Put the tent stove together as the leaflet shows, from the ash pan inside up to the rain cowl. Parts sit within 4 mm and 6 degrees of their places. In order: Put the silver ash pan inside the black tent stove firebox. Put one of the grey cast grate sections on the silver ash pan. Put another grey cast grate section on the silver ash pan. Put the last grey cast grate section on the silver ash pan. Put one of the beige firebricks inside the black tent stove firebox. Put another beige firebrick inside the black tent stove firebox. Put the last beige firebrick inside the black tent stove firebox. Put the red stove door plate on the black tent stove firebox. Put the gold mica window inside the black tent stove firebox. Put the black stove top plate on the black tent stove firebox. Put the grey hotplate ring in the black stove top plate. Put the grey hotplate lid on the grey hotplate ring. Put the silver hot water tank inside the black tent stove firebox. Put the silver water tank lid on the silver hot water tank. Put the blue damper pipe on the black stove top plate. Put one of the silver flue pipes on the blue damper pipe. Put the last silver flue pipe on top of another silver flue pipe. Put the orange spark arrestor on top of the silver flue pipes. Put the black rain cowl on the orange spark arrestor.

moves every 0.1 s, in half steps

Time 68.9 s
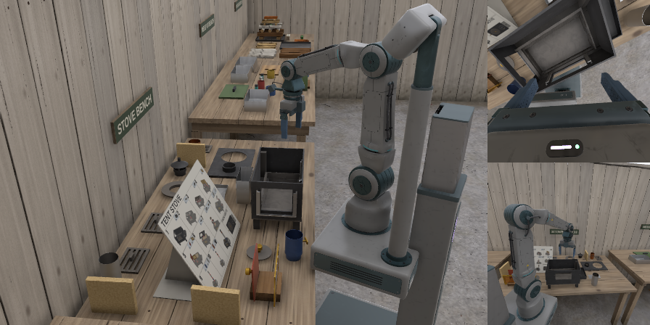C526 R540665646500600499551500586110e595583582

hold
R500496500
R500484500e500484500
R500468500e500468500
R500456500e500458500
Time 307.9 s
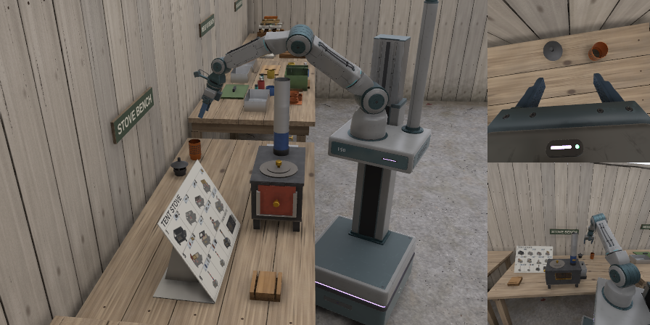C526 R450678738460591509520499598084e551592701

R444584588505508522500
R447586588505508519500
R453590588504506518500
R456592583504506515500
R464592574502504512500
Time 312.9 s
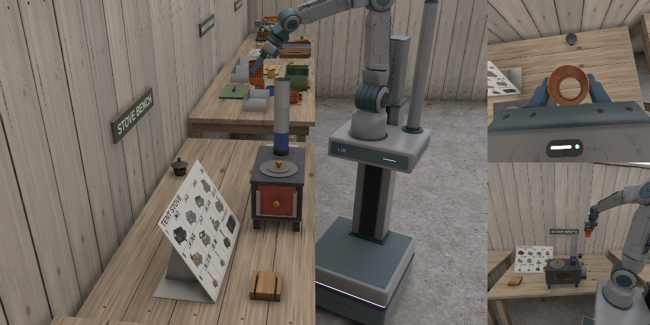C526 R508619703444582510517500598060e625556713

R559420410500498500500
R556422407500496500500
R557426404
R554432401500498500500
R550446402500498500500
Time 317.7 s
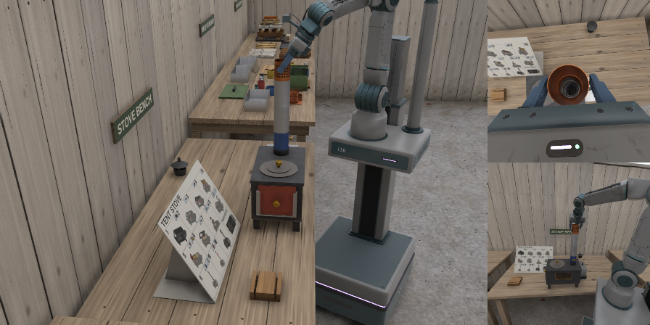C526 R529610665443582509513499599070e631556715

R500488500
R500464500
R498442501
R497430502
R487440513
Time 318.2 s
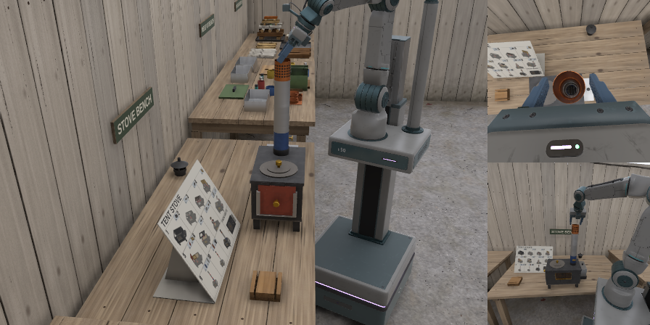C526 R529599665443582508513499599070e630556715

R472466532
R453498553500500500468
R435530569500498500500
R424556578
R420568579500498500500
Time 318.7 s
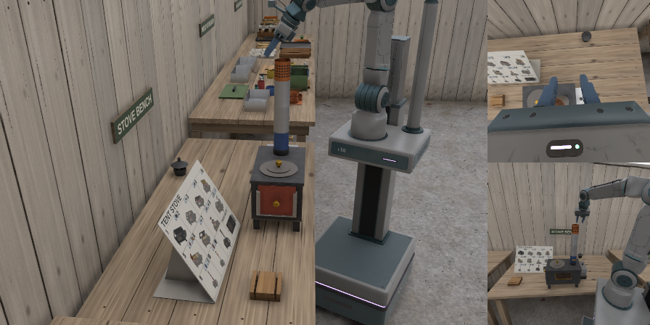C526 R515601680444582508512499599038e628556713

R419574575500496500500
R418578570
R418582565500498500500
R418584560500496500500
R415584557501496502500
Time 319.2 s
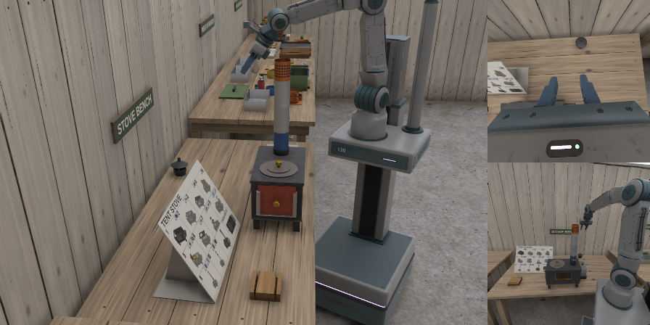C526 R494622698444583506509500600038e613556700

R412586557
R410588551501496502500
R411590545498496501500
R411590542498496501500
R411592540
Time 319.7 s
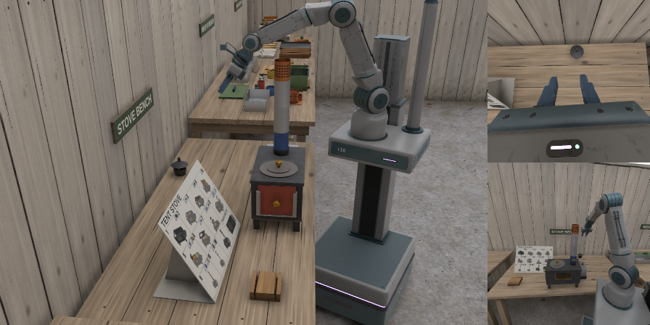C526 R471645712443582504507499600038e584566693

R411594535500496500500
R411596530
R411596527498496501500
R413598523
R414602520
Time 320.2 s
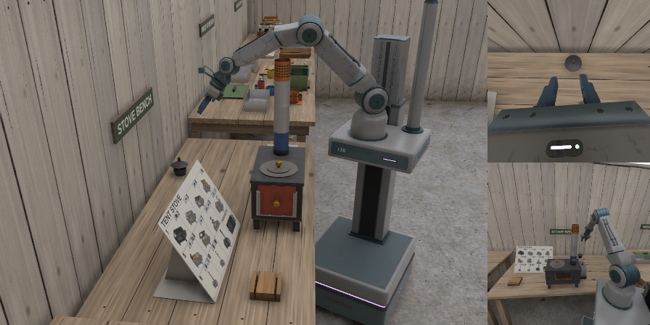C526 R447671721444583503504499600038e557585699

R417606515500498503500
R423608512
R427612512498498501500
R437614507
R450612504500498500500
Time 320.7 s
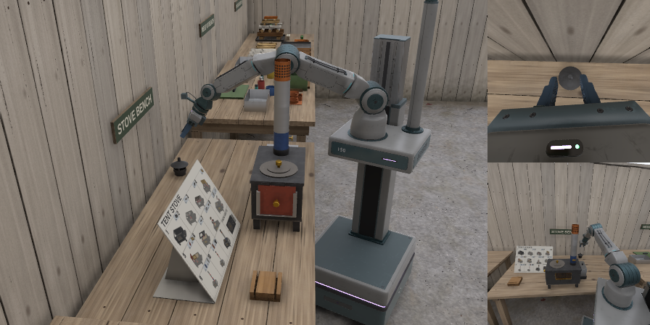C526 R427700726443582502502499600038e538614706

R464598500
R480578498
R490552497
R498524497
hold
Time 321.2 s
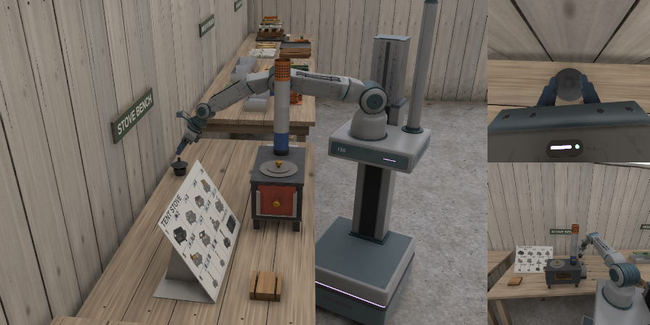C526 R422718726443582502502499600038e532631708

hold
R500498500
R500508500
R500528500
R499542498
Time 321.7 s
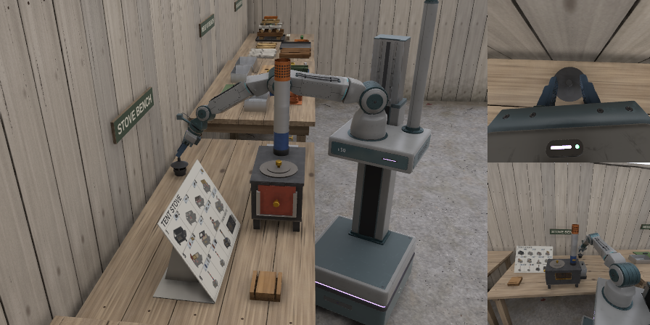C526 R422722726443582502502499600038e532633708

R497540500
R498524501498500501484
R501510502
R502502499500500500500
hold
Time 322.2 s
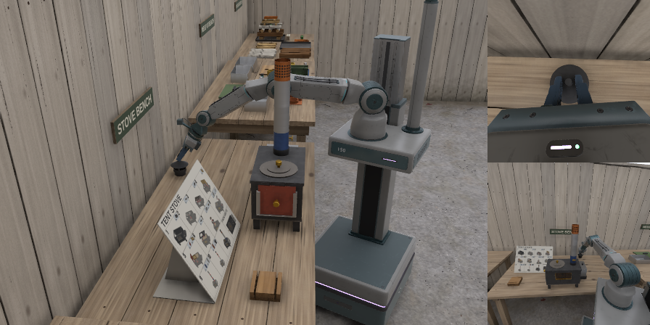C526 R422726726443582501502499600022e531637709

R500500500500500500478
hold
hold
hold
R503490500
R507466499
